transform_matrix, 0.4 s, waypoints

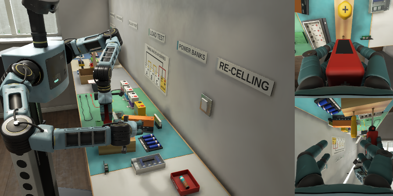R 494 -182 239, 0 91 -41, -100 0 0, 72, tips 19 -44 131, 19 44 131, -19 44 131, -19 -44 131. L 361 -59 210, 3 -1 -100, 29 -96 2, 35, tips 18 25 130, 19 -26 130, -19 -24 130, -19 23 130. Base. Camera 626 -1009 762, -6 90 -42, 100 8 3
right matrix: 0.003 -1.000 -0.003 0.494 -0.410 -0.004 0.912 -0.182 -0.912 -0.002 -0.410 0.239; gripper: 0.072; thumb: 0.019 -0.044 0.131; index: 0.019 0.044 0.131; middle: -0.019 0.044 0.131; ring: -0.019 -0.044 0.131
left matrix: 0.956 0.292 0.029 0.361 0.292 -0.956 -0.012 -0.059 0.024 0.020 -1.000 0.210; gripper: 0.035; thumb: 0.018 0.025 0.130; index: 0.019 -0.026 0.130; middle: -0.019 -0.024 0.130; ring: -0.019 0.023 0.130
base: 0.000 0.000 0.000

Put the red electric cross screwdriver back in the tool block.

right matrix: 0.003 -1.000 -0.003 0.494 -0.412 -0.004 0.911 -0.182 -0.911 -0.002 -0.412 0.239; ring: -0.019 -0.043 0.131
left matrix: 0.956 0.292 0.028 0.361 0.292 -0.956 -0.012 -0.058 0.024 0.020 -1.000 0.167; gripper: 0.020; thumb: 0.017 -0.007 0.116; index: 0.022 0.022 0.098; middle: -0.016 0.020 0.103; ring: -0.016 -0.021 0.101
